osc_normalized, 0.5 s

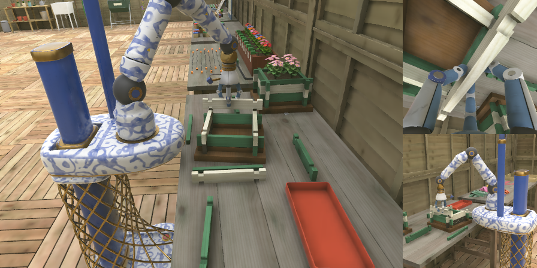R 420 245 158, 0 0 -100, 15 99 -1, 28, tips 0 -13 148, 22 15 147, -22 15 147. Base. Camera 321 -915 661, -2 87 -49, 100 0 -5

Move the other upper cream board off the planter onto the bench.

[0.007, 0.265, 0.281, 0.002, -0.004, -0.407, 0.81, 0.000, 0.000, 0.000, 0.000, 0.000, 0.000, 0.000, 0.000, 0.000, 0.000, 0.000, 0.000]
